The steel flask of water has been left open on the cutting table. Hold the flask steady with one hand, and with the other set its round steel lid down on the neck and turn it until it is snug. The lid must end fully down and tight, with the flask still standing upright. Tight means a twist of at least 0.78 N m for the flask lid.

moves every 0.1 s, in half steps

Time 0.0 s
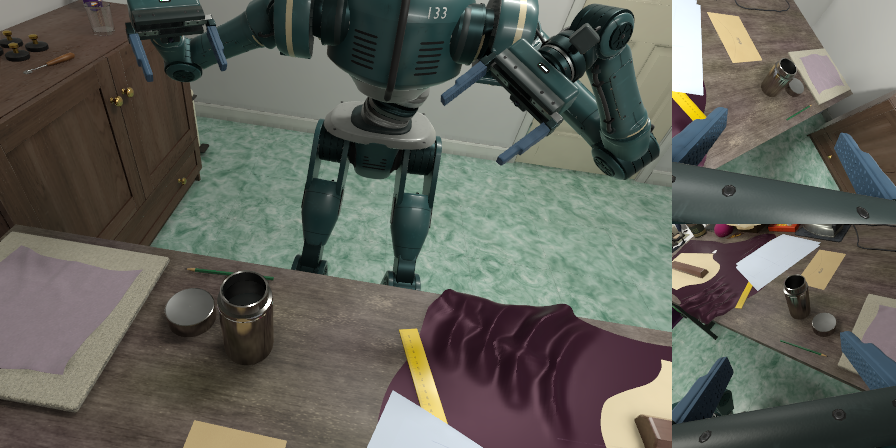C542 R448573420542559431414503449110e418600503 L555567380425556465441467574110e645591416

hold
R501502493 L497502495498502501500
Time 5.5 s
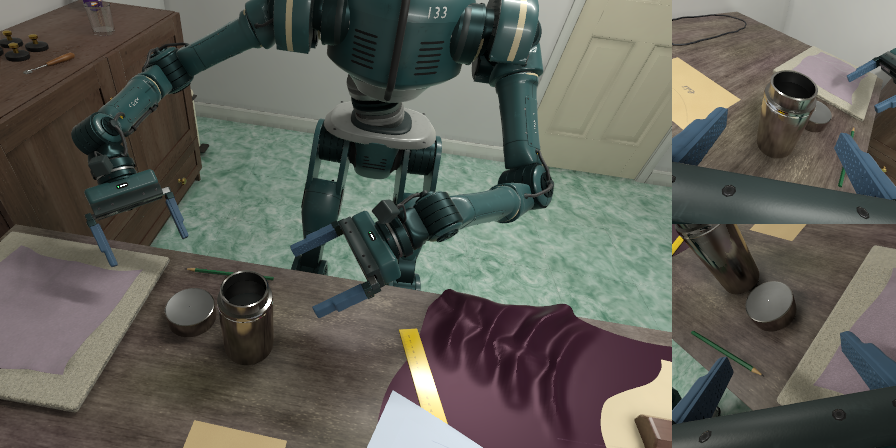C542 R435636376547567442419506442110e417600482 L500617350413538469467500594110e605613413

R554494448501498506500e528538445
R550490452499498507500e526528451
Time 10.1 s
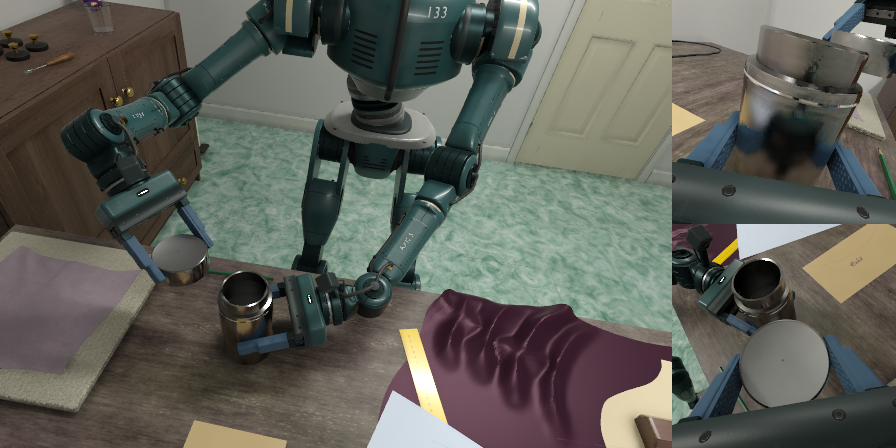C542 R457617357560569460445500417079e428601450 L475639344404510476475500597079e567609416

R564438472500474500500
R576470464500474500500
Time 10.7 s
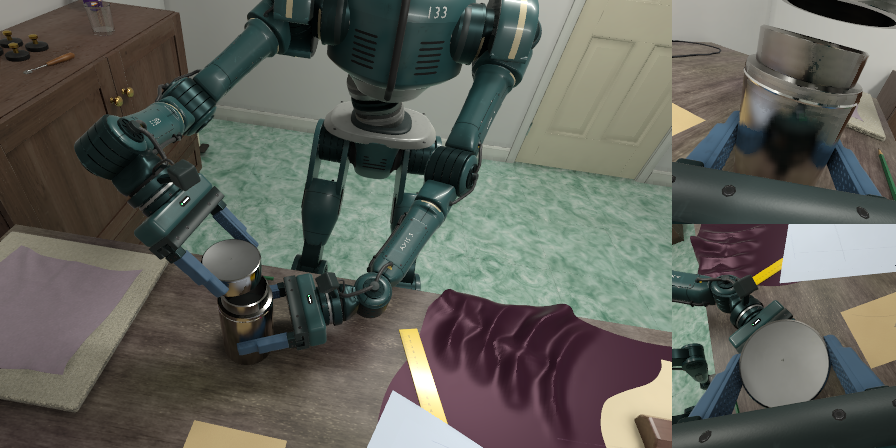C542 R479611347569569479471500404079e441593430 L475639344404510476475500597079e567609416

R525508492500486500500
R509504495
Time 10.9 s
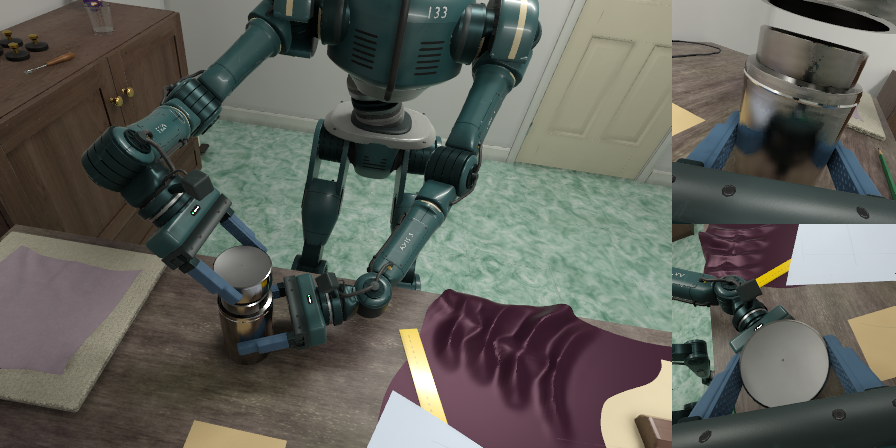C542 R482612346570569483477500403079e444592428 L475639344404510476475500597079e567609416

R502502499
hold
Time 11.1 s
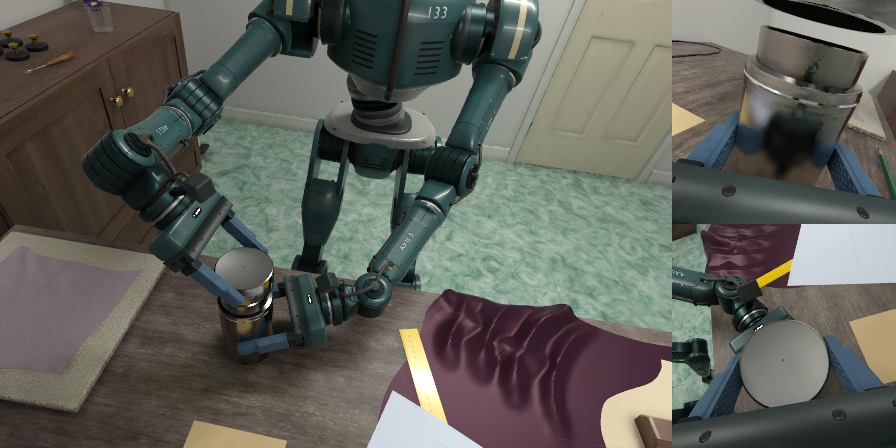C542 R482612346570569484477500403079e445592427 L475639344404510476475500597079e567609416

hold
hold
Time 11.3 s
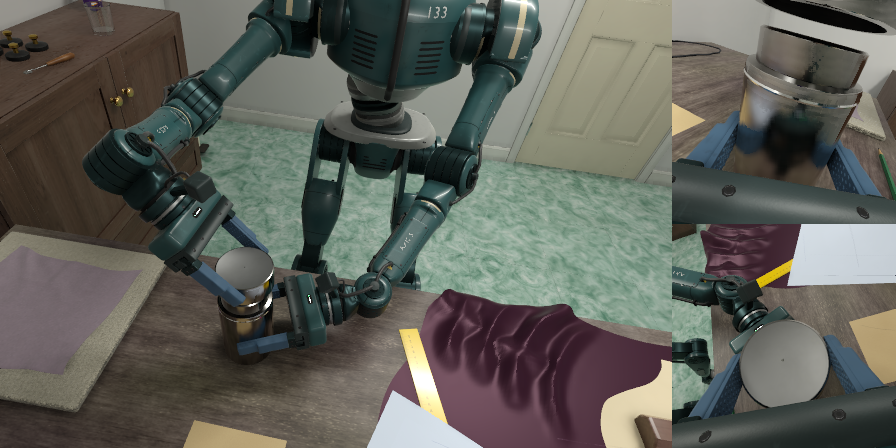C542 R482612346570569484477500403079e444592427 L475639344404510476475500597079e567609416

R498502501
R496504502
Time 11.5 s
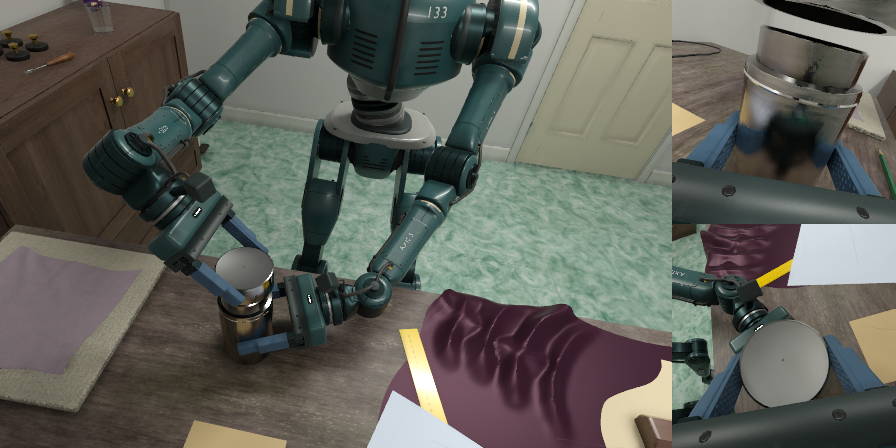C542 R482613346570570484477500403079e444592427 L475639344404510476475500597079e567609416

R498508501
R500510500
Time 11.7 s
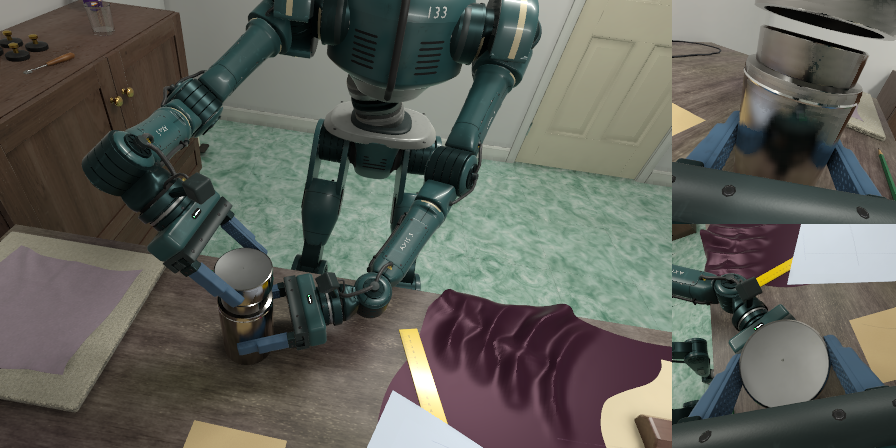C542 R482613346570569484477500403079e444592428 L475639344404510476475500597079e567609416

R500512500
R500510500
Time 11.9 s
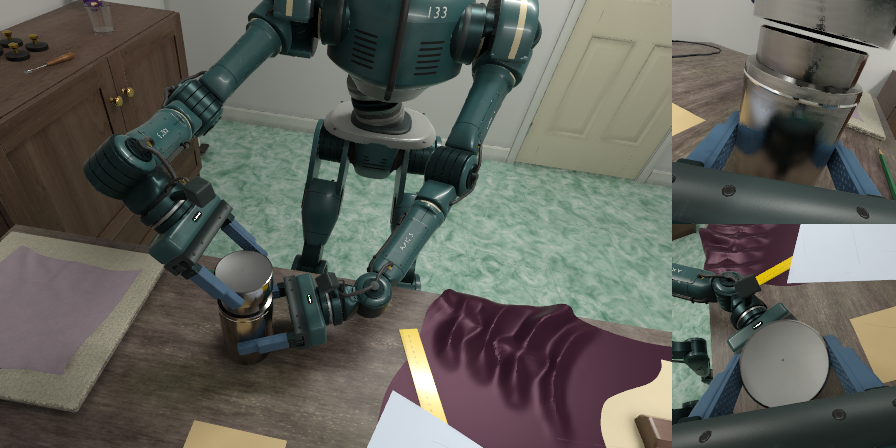C542 R482615346570569484477501403079e444593428 L475639344404510476475500597079e567609416

R500510500
R500510500
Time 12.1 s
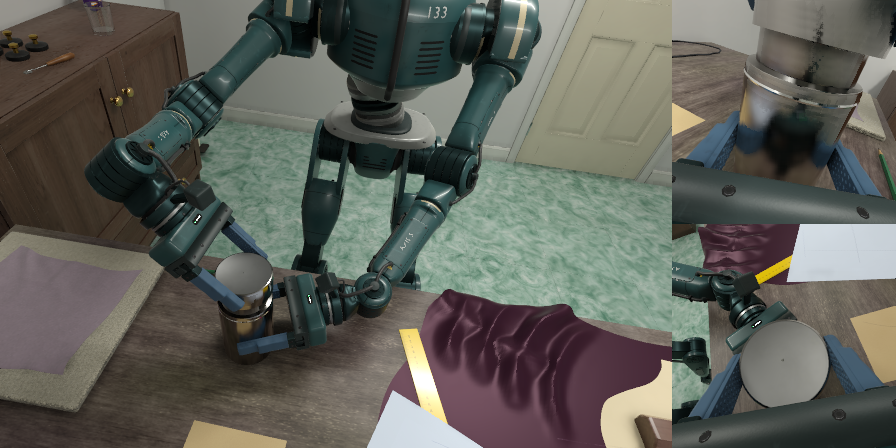C542 R482615346570569483477500403079e444593428 L475639344404510475475500597079e567609416

R500500500500500500500
hold
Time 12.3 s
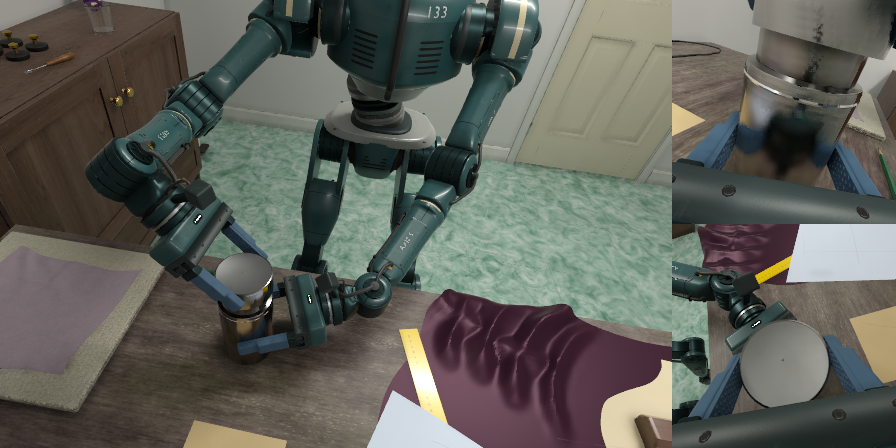C542 R482615346570569483477500403079e444593428 L475639344404510475475500597079e567609416

hold
hold
hold
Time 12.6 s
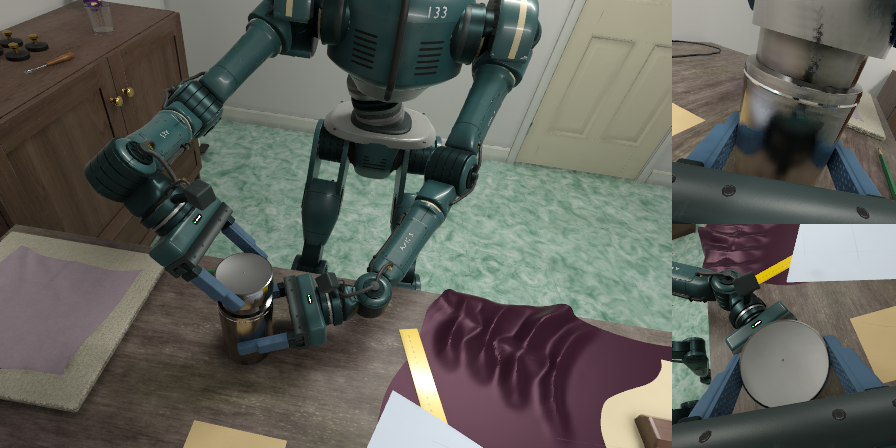C542 R482615346570569483477500403079e444593428 L475639344404510476475500597079e567609416

hold
hold
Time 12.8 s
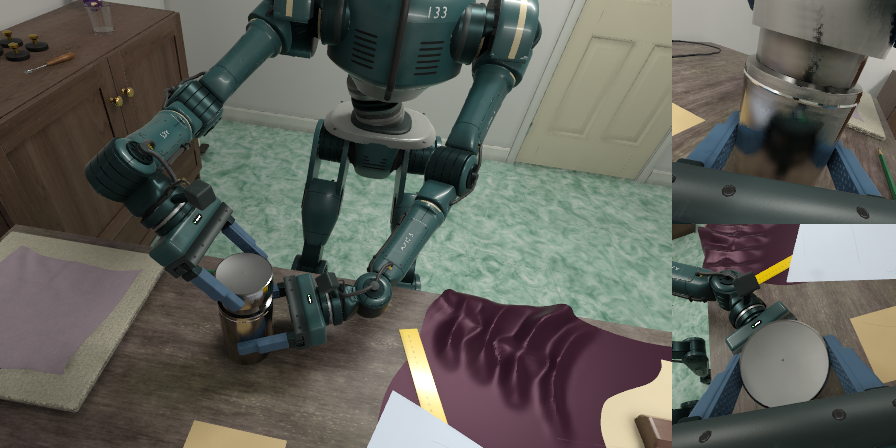C542 R482615346570569483477500403079e444593428 L475639344404510476475500597079e567609416

hold
R499498498
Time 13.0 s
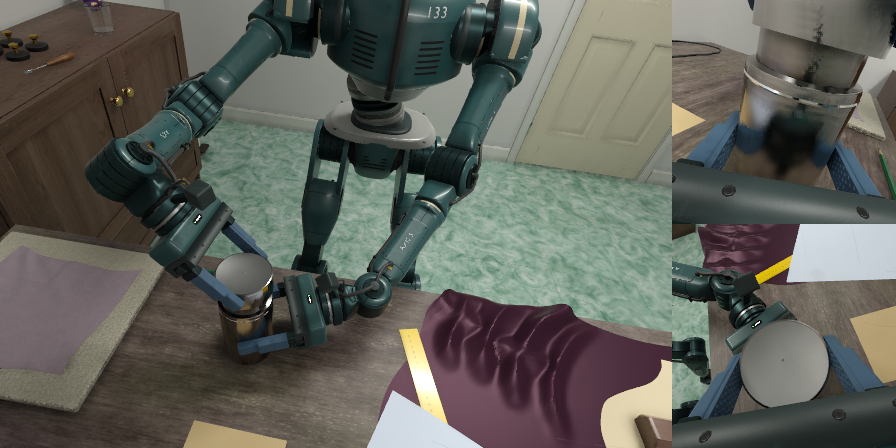C542 R482615346570569483477500403079e444593428 L475639344404510476475500597079e567609416

R499500498
R499502498
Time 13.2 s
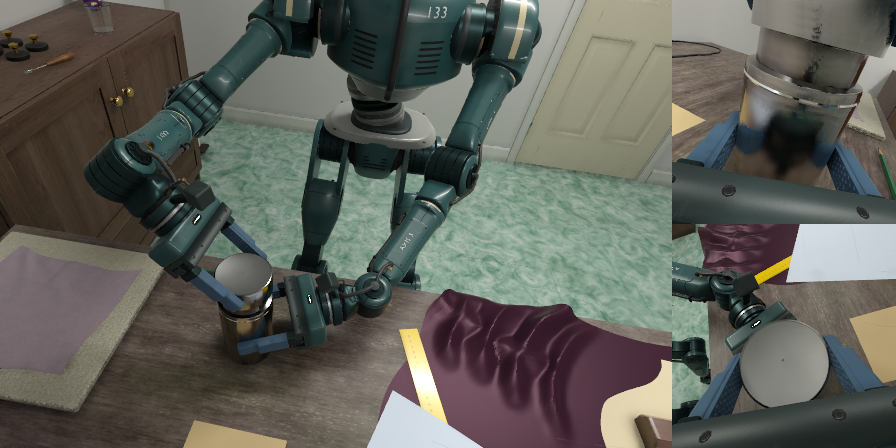C542 R482615346570569483477500403079e444593428 L475639344404510476475500597079e567609417

R500504500
R500508500
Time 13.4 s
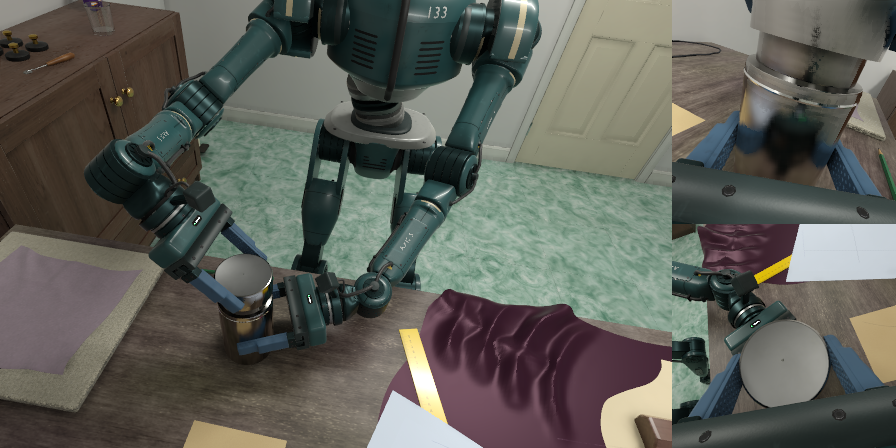C542 R482616346570569483477500403079e445593428 L475639344404510476475500597079e567609416

R500510500
R500510500
